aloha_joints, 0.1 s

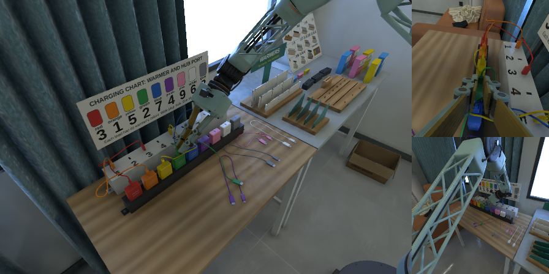R joints -5 53 88 67 57 -133, 900 344 134, 0 78 -63, 100 0 0, 11. Torso joints 90. Camera 370 715 744, 55 -51 -66, -69 -72 -2
[-0.094, 0.933, 1.543, 1.163, 0.999, -2.323, 0.07, 0.090]

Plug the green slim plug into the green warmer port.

[-0.097, 0.938, 1.543, 1.160, 0.991, -2.321, 0.00, 0.090]
